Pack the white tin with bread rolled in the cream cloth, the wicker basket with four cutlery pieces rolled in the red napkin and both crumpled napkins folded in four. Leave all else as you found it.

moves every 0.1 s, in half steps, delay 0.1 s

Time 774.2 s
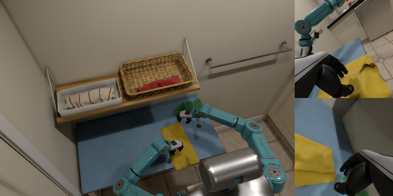C552 R549830451500599514405495532031t515524624i521570625m504570625e634779402 L536826393508600500417507445031t515476624i521430625m504430625e460798334

R487502488516466496500 L534510476500518506500
R487502488514468496500 L533510478500518506500
R488502490514468496500 L533510480501516504500
R488502490514470496500 L529508479501514504500
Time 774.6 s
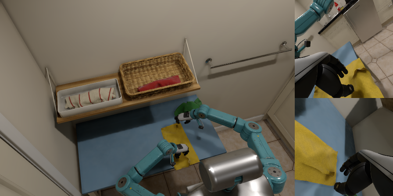C552 R547830450499597523401496511031t515524624i521570625m504570625e632779402 L542828388504600500411504455031t515476624i521430625m504430625e464799337

R487504488512470495500 L531508479501516504500
R487504488512470495500 L530510481499516504500
R486502490511472497500 L527510485499512504500
R491500493509482498500 L517506490499508502500
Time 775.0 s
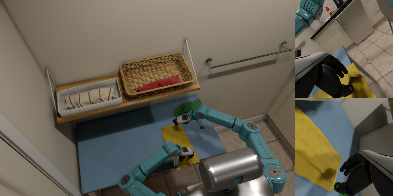C552 R544831448496595532401500488031t515524624i521570625m504570625e630780401 L548830384501600500406501465031t515476624i521430625m504430625e467800339

hold
hold
hold
R494520513488494497500 L507516506500504500500
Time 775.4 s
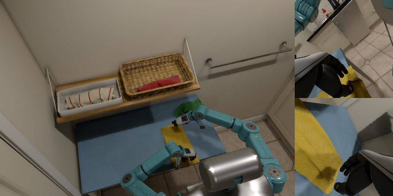C552 R543830447495594534401501483031t515524624i521570625m504570625e630780401 L549831383500600500405500467031t515476624i521430625m504430625e468800340

R488540522478486496500 L514530510500510500500
R484544519478486498500 L514536510500512500500
R489536511486490498500 L510530507500508500500
R495530505494494498500 L508524502500504500500
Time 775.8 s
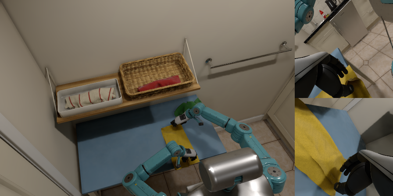C552 R541838450494598521403500475031t515524624i521570625m504570625e615781400 L552836385500600500404500473031t515476624i521430625m504430625e471802341

R498526501 L502520501
R499520502 L500518500
R499514502t501500500i500501500 L500516500i500499500m500501500
R502512501i500499500m500499500 L500512500t501496500i500502500m500502500
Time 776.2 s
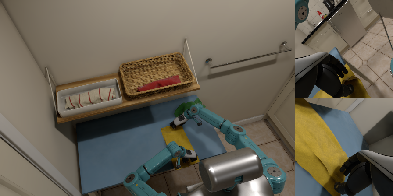C552 R540843450494598520404500473031t515524624i521570625m504570625e611782398 L552841385500600500403500474031t515476624i521430625m504430625e472804340

R500508500 L500508500t500499500i500501500m500501500
L500504500
R500502500 L500502500t500502500i500499500
hold
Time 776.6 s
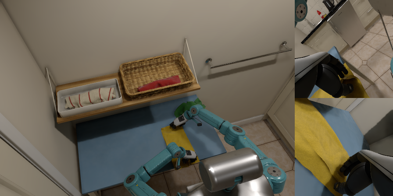C552 R540844451494598520404500473030t515524624i521569625m504569625e611783398 L552842385500600500403500474029t515475624i521431625m504431625e472804340

Rt500502500 Lt500500501i500500501
Rt500506499i500497500m500498500 Lt500499500i500501500
Rt500501500i500501500m500499500 Li500501500m500501500
Rt500505499i500497499m500498499 Lt500499500i500502500
Rt500500501i500499500m500498500 Lt500498500i500501500
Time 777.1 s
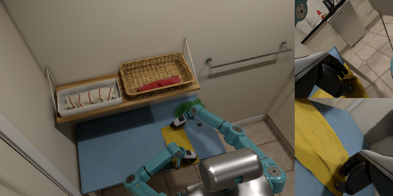C552 R540844451494598520404500473025t515528624i521568625m504568625e611783398 L552842385500600500403500474028t515475624i521432625m504432625e472804340

Rt500503500i500498500m500499500 Lt501491498i500505499m500503499
Rt501510498i499494499m500497500 Lt500498500i500502500m500501500
Rt500501500i500501500m500501500 Lt500493498i500505499m500503499
Rt500503499i500499500m500499500 Lt499502501i500501500m500502500
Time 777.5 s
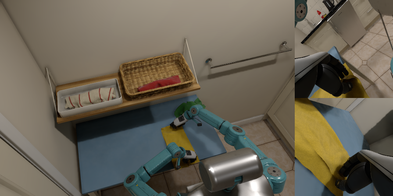C552 R540844451494598520404500473016t516534623i521564624m504566625e611783398 L552842385500600500403500474020t516470623i521436625m504434625e472804340

Rt499495501i500501501 Lt500498500i500502500m500501500
Rt500499500i500501500m500499500 Lt501492498i500506498m500503499
Rt500505499i500497499m500498500 Lt500499500i500500501m501500500
Rt500500501i500497501m500497501 Lt500496499i500502500m500502500
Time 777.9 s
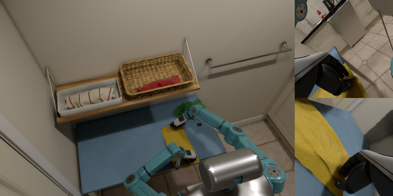C552 R540844451494598520404500473017t516533623i521565625m504565625e611783398 L552842385500600500403500474011t516465623i521440624m504436624e472804340

Rt500505499i500496500m500499500 Lt499505502i500497501m500499501
Rt499497501i500501501m500499500 Lt500496499i500503499m500502500
Rt500501500i500498500m500499500 Lt500503501i500499500m500501500
Rt501508498i500494498m500496499 Lt500501500m500501500
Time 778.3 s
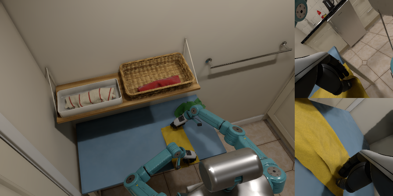C552 R540844451494598520404500473014t515534624i521563626m504563625e611783398 L552842385500600500403500474012t516465623i521440625m504437625e472804340

Rt502517494i499487496m500493498 Lt501493498i500505499m500502499
Rt502518493i499487495m500493497 Lt500501500i500500501m500501500
Rt501511496i500493497 Lt500492498i500504499m500503499
Rt500508497i500494498m500499500 Lt501484494i499510496m500506498
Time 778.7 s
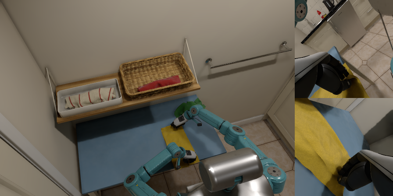C552 R540844451494598520404500473000t516543622i521556624m504555622e611783398 L552842385500600500403500474005t516461622i521442624m504440624e472804340

Rt500505498i500496499 Lt502480492i499513494m500507497
Rt501512495i500490497m500498500 Lt503477489i499516493m500509497
Rt501513494i500489496m500497499 Lt503477488
Rt503523489i499483493m500494498 Lt504475487i499519492m501507498
